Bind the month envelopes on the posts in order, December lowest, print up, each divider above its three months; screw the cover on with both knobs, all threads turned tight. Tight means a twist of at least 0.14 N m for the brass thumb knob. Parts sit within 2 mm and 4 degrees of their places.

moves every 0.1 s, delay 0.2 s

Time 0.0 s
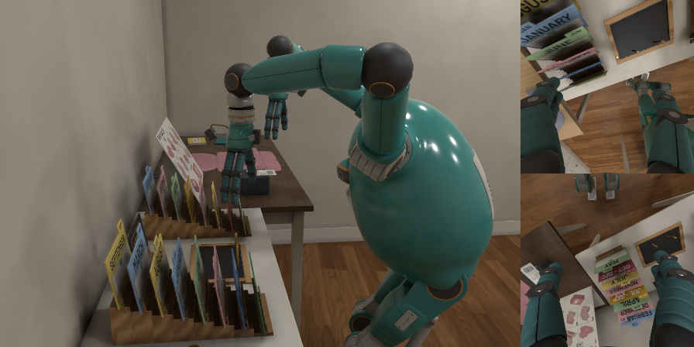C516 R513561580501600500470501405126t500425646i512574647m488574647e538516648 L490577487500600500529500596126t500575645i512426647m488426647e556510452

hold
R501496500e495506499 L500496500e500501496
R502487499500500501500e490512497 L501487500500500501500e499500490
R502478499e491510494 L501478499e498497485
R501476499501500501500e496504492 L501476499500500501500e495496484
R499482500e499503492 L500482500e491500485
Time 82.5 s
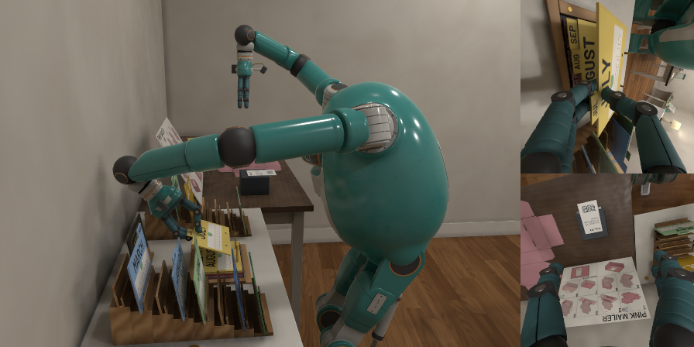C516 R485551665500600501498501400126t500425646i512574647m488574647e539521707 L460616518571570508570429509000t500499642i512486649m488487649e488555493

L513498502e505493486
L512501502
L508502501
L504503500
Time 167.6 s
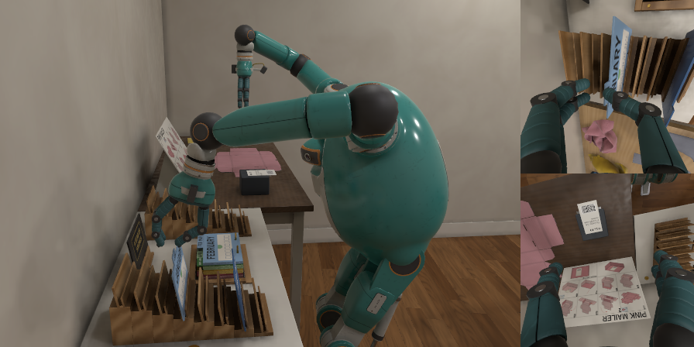C516 R485551665500600501498501400126t500425646i512574647m488574647e539521707 L460596456472596496595528511018t500503641i512468647m488467647e548526441

L504519501
L504518500
L503515500
L501509500
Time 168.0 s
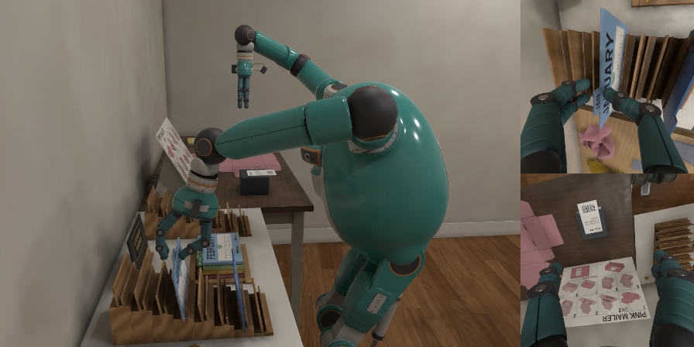C516 R485551665500600501498501400126t500425646i512574647m488574647e539521707 L462604456472596496595528511018t500503641i512468647m488467647e548527441

hold
L500500500
hold
Lt500494497i500509500m500508500
Li500510502m500510502
Li500510502m500510502
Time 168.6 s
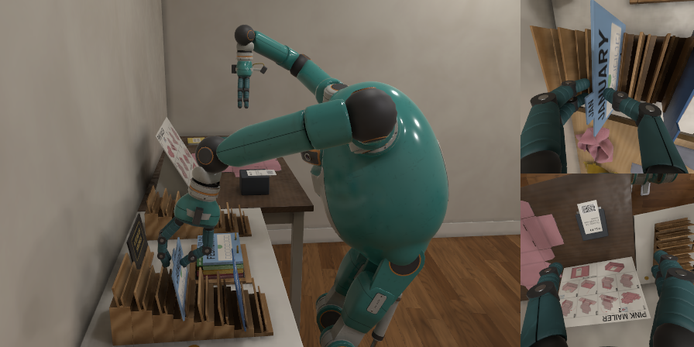C516 R485551665500600501498501400126t500425646i512574647m488574647e539521707 L462608456472596496595528511017t500502641i512468647m488467647e547528441

Li500511501m500511501
Li500513499m500513499
Li500513498m500514498
Li500515497m500514497
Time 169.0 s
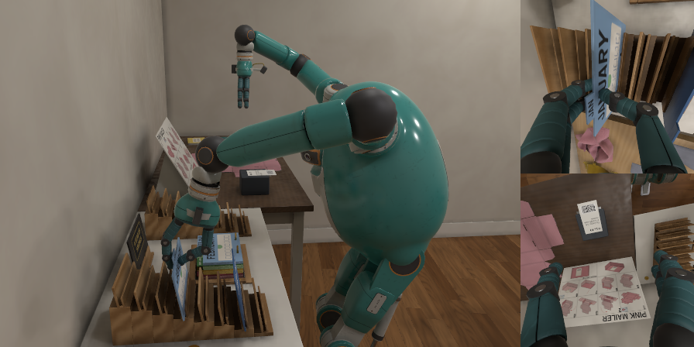C516 R485551665500600501498501400126t500425646i512574647m488574647e539521707 L462608456472596496595528511000t500497639i512480649m488480649e547528441

Lt500499500i500516495m500516496
Li500516495m500516495
L501501500501500499500t500497500
L501502500t500495500
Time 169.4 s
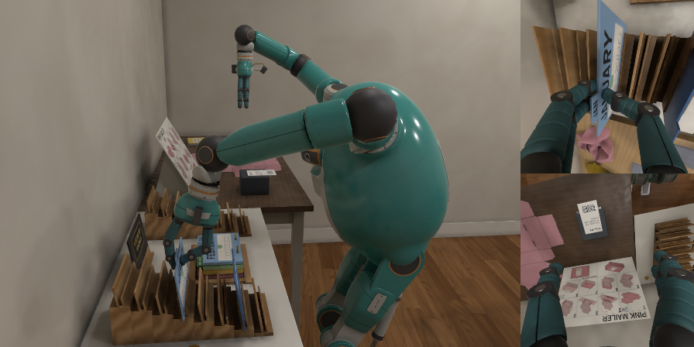C516 R485551665500600501498501400126t500425646i512574647m488574647e539521707 L462607456472596496595529511000t500500640i512487649m488487649e547528441

Lt500492498
hold
L500501500
L499491500
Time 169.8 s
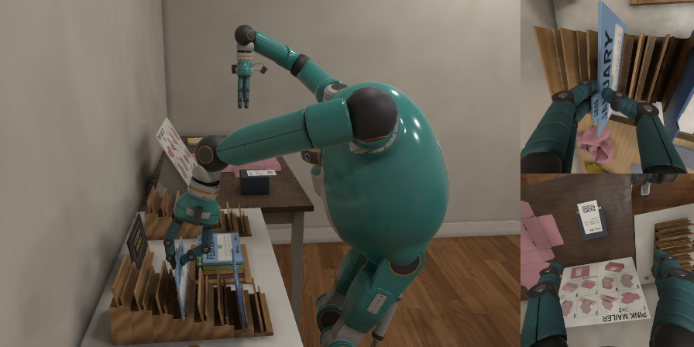C516 R485551665500600501498501400126t500425646i512574647m488574647e539521707 L462607456472596497595528512000t500500641i512487649m488487649e548528441

L496480502500500499500
L493470512500500496500
L491468524500501492500e479497507
L493479532501500488500
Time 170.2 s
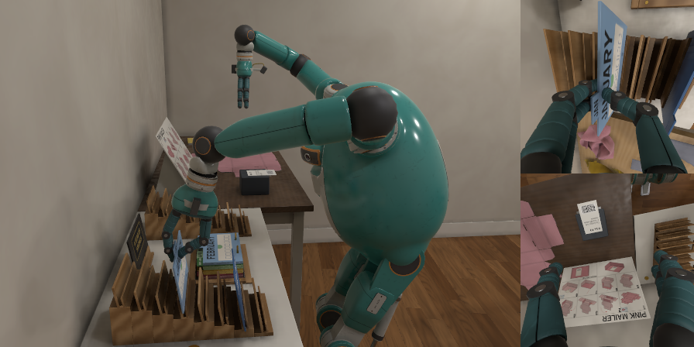C516 R485551665500600501498501400126t500425646i512574647m488574647e539521707 L461601457474596497596527512000t500500642i512487649m488487649e548528441

L496493535502500484500
L498503536502500481500
L499508535502500481500
L499509535502500481500
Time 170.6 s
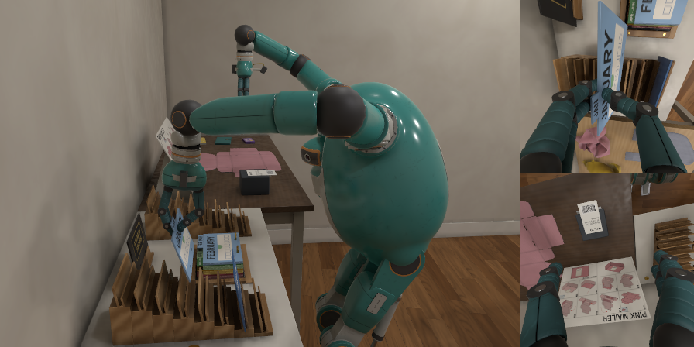C516 R485551665500600501498501400126t500425646i512574647m488574647e539521707 L459594471493600499599507512000t500500642i512487649m488487649e535528445

L500510535502500481500
L501511535502500482500
L501512534502500482500
L500513534502500481500
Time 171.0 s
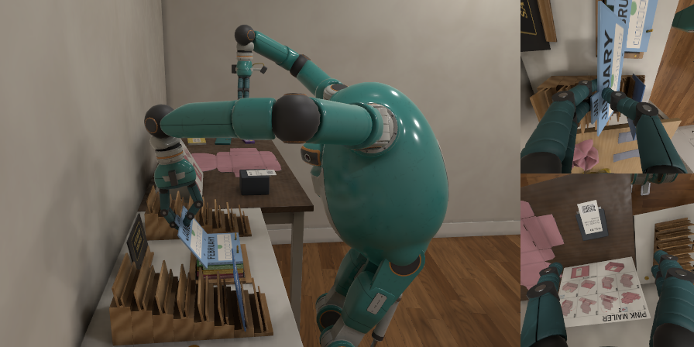C516 R485551665500600501498501400126t500425646i512574647m488574647e539521707 L459598487522598503597478512000t500500642i512487649m488487649e516532454

L500515534502500481500
L500517533502500482500
L501520531502500482500
L501522530502500482500
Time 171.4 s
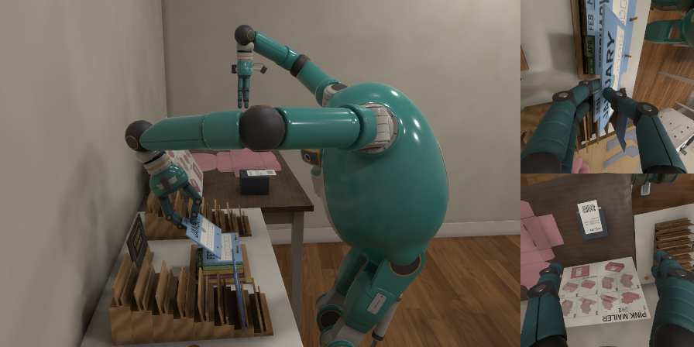C516 R485551665500600501498501400126t500425646i512574647m488574647e539521707 L460604502548587506587451511000t500502643i512488649m488488649e501539468

L500523528501500483500
L501522523501501489500
L501518518501500495500
L501510509
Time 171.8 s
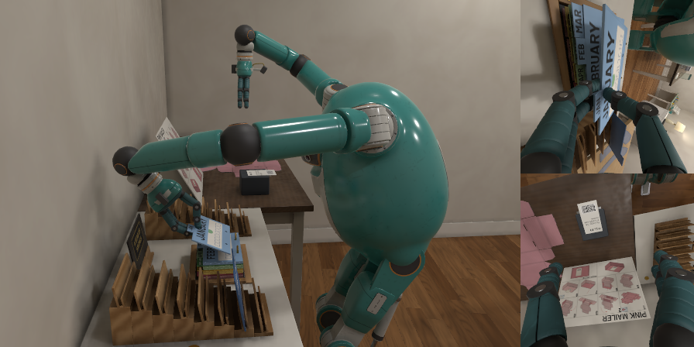C516 R485551665500600501498501400126t500425646i512574647m488574647e539521707 L460613515569572508571431509000t500502643i512488649m488488649e490551486

L500504503
hold
hold
hold
L500497499
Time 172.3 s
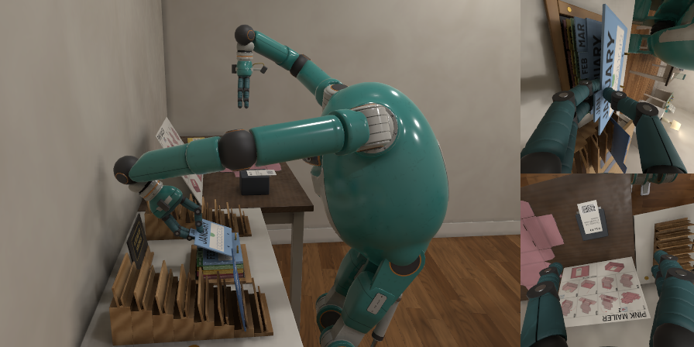C516 R485551665500600501498501400126t500425646i512574647m488574647e539521707 L461617518571570508570429509000t500502643i512488649m488488649e488556492

L500494499500499499500
L500493499500499498500
L501495499501499498500e499497503
L504497500501499498500e501497499
